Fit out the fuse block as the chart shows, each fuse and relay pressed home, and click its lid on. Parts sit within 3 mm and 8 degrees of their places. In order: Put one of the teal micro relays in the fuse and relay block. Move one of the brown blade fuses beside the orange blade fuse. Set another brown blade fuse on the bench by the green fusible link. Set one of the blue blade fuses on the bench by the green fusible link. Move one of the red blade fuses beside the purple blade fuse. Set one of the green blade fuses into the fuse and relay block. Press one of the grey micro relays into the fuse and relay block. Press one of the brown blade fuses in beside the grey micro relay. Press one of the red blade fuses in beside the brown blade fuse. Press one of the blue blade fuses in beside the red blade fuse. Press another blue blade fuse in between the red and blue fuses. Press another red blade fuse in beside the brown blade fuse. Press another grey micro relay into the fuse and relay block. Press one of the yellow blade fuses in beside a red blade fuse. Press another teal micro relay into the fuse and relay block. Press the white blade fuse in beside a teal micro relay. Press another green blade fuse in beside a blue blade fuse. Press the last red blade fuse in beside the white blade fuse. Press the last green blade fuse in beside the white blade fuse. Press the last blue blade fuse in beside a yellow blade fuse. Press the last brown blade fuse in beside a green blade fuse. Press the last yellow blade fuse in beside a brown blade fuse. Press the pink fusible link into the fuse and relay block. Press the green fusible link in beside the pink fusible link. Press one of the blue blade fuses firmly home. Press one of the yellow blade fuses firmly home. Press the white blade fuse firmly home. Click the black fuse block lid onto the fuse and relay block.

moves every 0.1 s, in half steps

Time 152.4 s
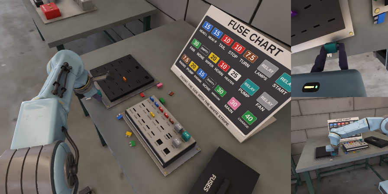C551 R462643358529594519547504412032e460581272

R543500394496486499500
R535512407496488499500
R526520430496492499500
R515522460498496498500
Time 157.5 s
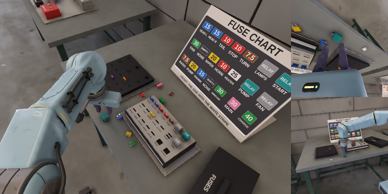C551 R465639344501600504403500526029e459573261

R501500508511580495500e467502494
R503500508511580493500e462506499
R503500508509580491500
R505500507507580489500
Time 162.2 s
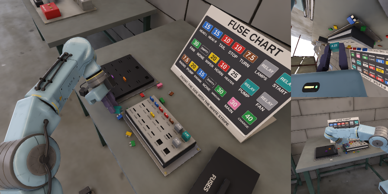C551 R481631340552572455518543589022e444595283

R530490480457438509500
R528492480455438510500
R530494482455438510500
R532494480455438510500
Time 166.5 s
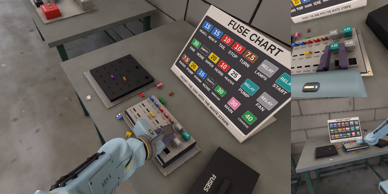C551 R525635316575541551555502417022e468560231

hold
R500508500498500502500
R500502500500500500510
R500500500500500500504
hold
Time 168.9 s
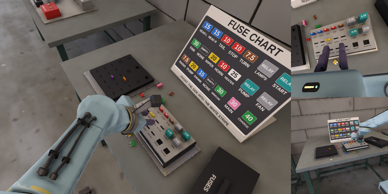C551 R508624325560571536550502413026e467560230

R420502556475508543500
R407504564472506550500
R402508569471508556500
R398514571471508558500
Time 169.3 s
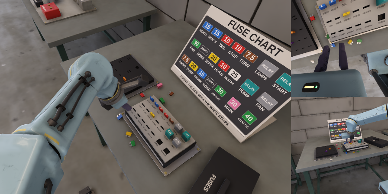C551 R491625336537591520545501411026e463567249

R400516571473508556500
R402520571473510556500
R404526568475510558500
R407536566477510555500
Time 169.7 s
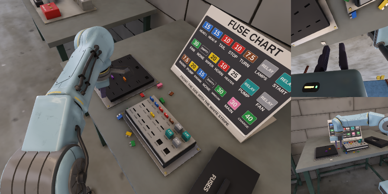C551 R465629354490599496539500408026e465582274

R413544563478510551500
R434554551485508538500
R460558531491506521500
R480544515495504509500
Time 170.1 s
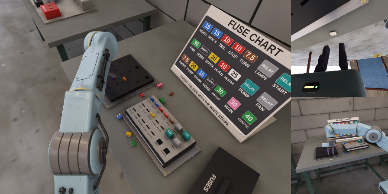C551 R450640364463592486534500406026e468599290

R497526506498502502500e493508507
R502510500
R500504500
hold
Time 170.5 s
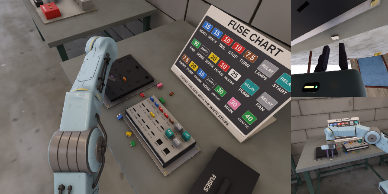C551 R450643365462591486534499406026e467600291

hold
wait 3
R500514498
R500528498500502502500
R500528500
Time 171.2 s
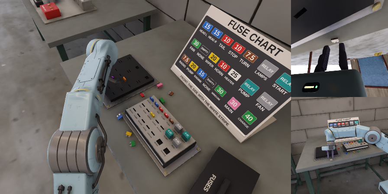C551 R450647365461591486533500406026e467600291

R500522500
R500516500
R500508500500500500492
R500504500
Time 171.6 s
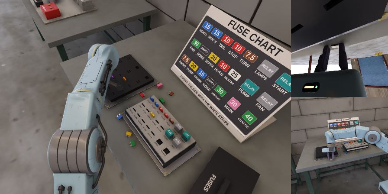C551 R450650365461591486533500405023e467600291

R498502502
hold
hold
R500500500500500500491
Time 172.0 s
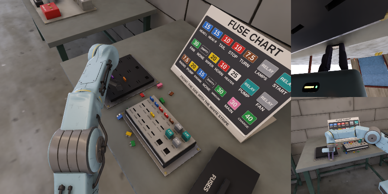C551 R450650365461591486533500405019e467600291

R500500500500500500491
R500500500500500500491
hold
hold
hold
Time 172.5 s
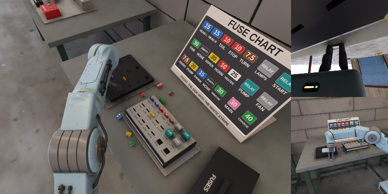C551 R449650365461591486533500405018e467600291

R502480500
R507456495501498496500
R535438477511496474500
R568432459518492451500
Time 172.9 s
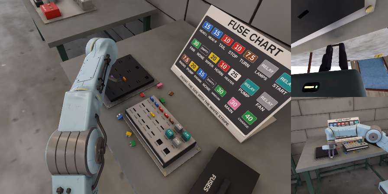C551 R451644364464593487533500406018e466596287

R590440445524490437500
R603458439528490432500
R605470437528490434500e468416389
R607478438528490434500
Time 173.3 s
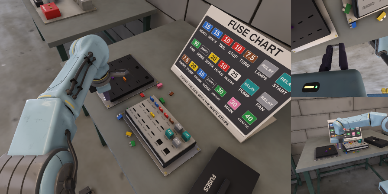C551 R474632351515599508541501409018e460576266

R605486439528490436500
R605490437531490438500
R594494444530490446500
R584498449526492450500
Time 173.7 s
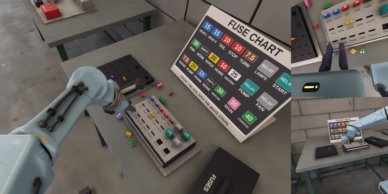C551 R496629338554579530547501412018e459565245

R575500456523492457500
R562502464520492465500
R554504467518494470500e491494477
R547506470517496474500
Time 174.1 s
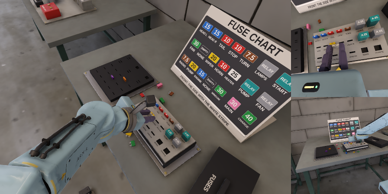C551 R510629330570558543552501414018e459562237

R541510475515496478500
R539514477512496482500
R524516485507498489500
R507516495
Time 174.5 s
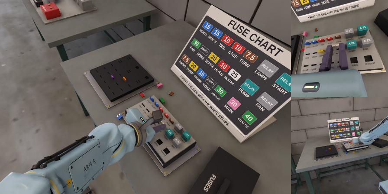C551 R519632324576542550554501416018e458563237

R502512498
R500506500
hold
hold
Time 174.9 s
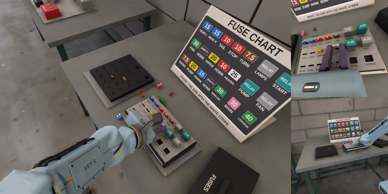C551 R519634324576541550554501416018e457563238

hold
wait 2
R500502500498498500500
R500506500
R500508500
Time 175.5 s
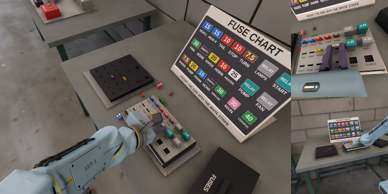C551 R519635324576542550555501416018e457563238

R500508500498500502500
R500510500
R500512500500500500500
R502516502
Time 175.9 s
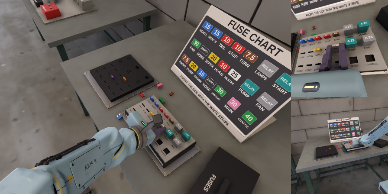C551 R519636324576542550555501416018e457563239

R502520502
R502518502
R502514502
hold
hold
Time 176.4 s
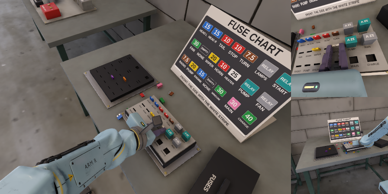C551 R519637324576541550555501416018e456564241

R502506500
R502502498500500500510
R501500496500500500505
hold
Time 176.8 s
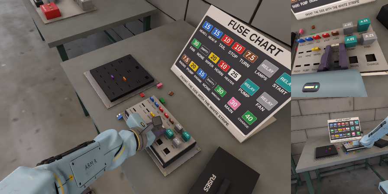C551 R519637324576541551555501416021e457564240

hold
hold
hold
R496494497
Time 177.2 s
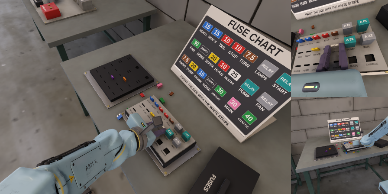C551 R519637324576541550555501416023e457564240

R489486493
R487472490
R487464492502502502500
R489470493513512508500
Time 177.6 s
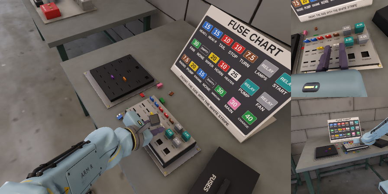C551 R517631322576541550553504415023e459562234

R490482497525522519500
R488492498538534530500
R483496496549544536500
R479500497551548538500e485504508
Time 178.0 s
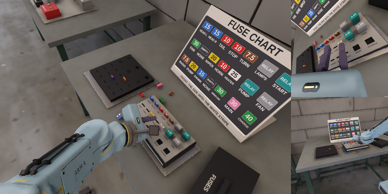C551 R513629321579545542524540412023e459561233

R479502497553550538500
R480502498553550538500
R480504498551550536500
R480502498549552536500
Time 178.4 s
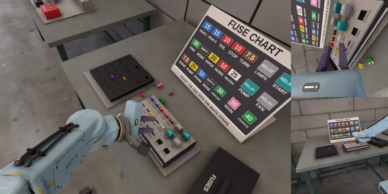C551 R509630320579552532482570431023e457562234

R478502501549552536500
R480502500549554536500
R478504501547556535500
R480504502545556535500
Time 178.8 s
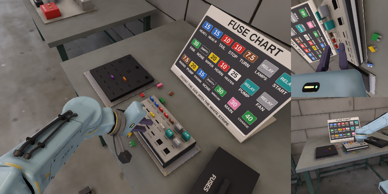C551 R504630321574564522441577476023e456563236

R480504502543556535500
R482504500541560535500e491504511
R482504500541562535500
R482504502539562536500
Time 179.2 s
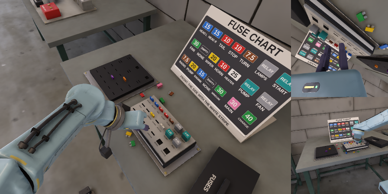C551 R500631321561578512424553538023e455564239

R486506500534562534500
R484510500532564534500
R486512500531566536500
R486516500529566537500
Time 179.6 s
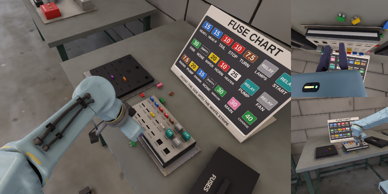C551 R496633321543590507444520581023e456564241

R488522498525564535500
R488536498518554532500
R492546497513538523500
R494538499505520511500
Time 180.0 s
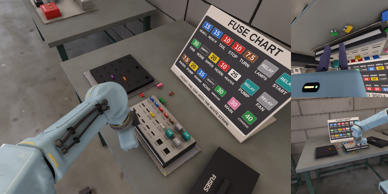C551 R494641320526596507476500597023e457565243

R498524498
R500512500500500502500
hold
R500500500500500500500
hold
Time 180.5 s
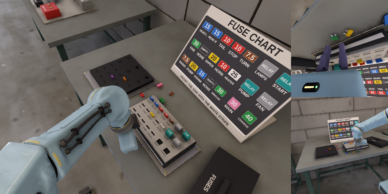C551 R494644321525597506477500597023e457565245

hold
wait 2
R500512500500500498500e489504505
R500526500501500496500
R498528500
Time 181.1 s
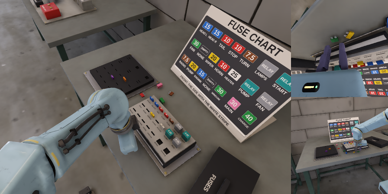C551 R494646321527596507477500597023e455566246

R502520500
R502514500
R500510500500500500495
R500504498
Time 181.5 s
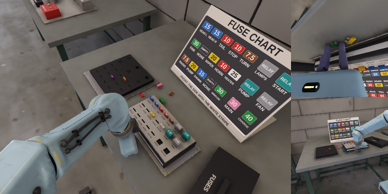C551 R494650320527596507477500597019e455567247

hold
hold
R500500498500500500491
R500500498500500500491
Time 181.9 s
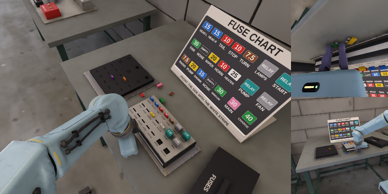C551 R494650320527596507477500597019e455567247

R500500500500500500491
hold
hold
hold
R496484502500504500500
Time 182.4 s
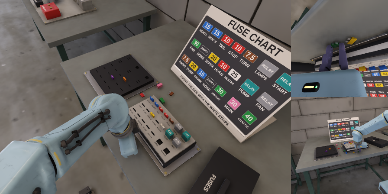C551 R494650320527596507477500597018e455567247

R487468512500512500500
R464468539500534500500
R437480564500558502500
R421492578500568502500
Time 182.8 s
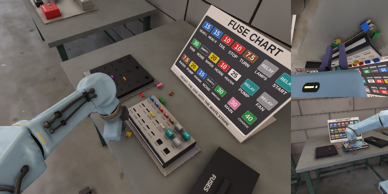C551 R486644328527596500502499600018e449571253

R421502578500568502500
R430514569500556502500
R446522553500542502500
R471522530500524502500
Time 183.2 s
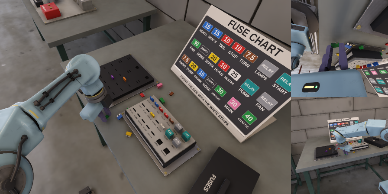C551 R470646343524596488545500589018e440584270

R491520511
hold
R500504500
hold
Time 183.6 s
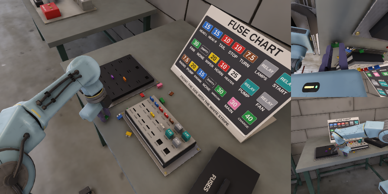C551 R470648344523597488546500589018e439586272

hold
hold
R500504500
R500506500
R500508500
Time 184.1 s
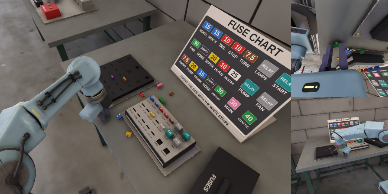C551 R470649344523597488546500589018e439586272

R500508500
R500506500
R500504500
R500500500
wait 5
R500500500500500500510
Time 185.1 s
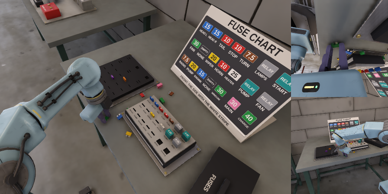C551 R470650344523597488546500589018e439586272

R500500502500500500507
hold
hold
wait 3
R500496500
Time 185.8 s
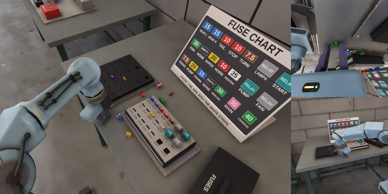C551 R470650344523597488546500589025e439587272

R500490500
R500482500
R500476500500498500500
R500478502499482504500
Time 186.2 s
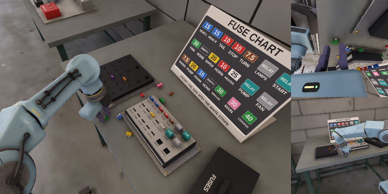C551 R470646344523597488546500589025e440586271

R498484502496464513500
R496488500492446519500
R494492501491430523500
R494494499495424523500
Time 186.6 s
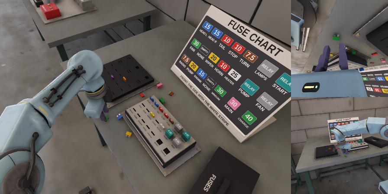C551 R469644344516598491515507599025e447582270

R494494499497424523500
R492494497499422522500
R494496499503424522500
R494496497507422521500
